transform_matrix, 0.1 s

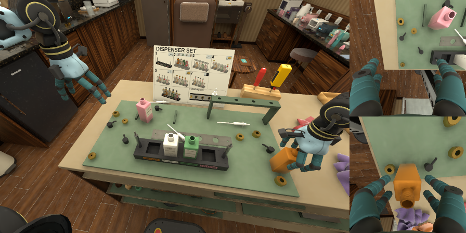R 391 -366 111, -1 -9 -100, 100 -10 0, 68, tips 19 -42 131, 19 42 131, -19 42 131, -19 -42 131. L 443 349 259, 0 0 -100, 0 -100 0, 112, tips 19 66 131, 19 -66 131, -19 -66 131, -19 66 131. Base. Camera 131 10 546, 66 9 -74, 13 -99 0
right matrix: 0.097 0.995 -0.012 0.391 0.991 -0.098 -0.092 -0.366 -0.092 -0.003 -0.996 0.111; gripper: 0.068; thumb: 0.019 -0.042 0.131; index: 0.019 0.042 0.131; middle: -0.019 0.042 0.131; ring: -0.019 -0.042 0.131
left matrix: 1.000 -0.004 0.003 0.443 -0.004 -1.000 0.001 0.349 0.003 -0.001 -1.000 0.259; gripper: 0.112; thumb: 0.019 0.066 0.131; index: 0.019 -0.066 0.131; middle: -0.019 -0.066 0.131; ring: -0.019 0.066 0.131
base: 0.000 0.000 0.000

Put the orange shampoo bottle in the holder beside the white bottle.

right matrix: 0.094 0.996 -0.012 0.391 0.991 -0.095 -0.092 -0.366 -0.093 -0.004 -0.996 0.111; gripper: 0.047; thumb: 0.019 -0.031 0.132; index: 0.019 0.030 0.131; middle: -0.019 0.031 0.131; ring: -0.019 -0.030 0.131
left matrix: 1.000 -0.004 0.003 0.443 -0.004 -1.000 0.000 0.349 0.003 0.000 -1.000 0.259
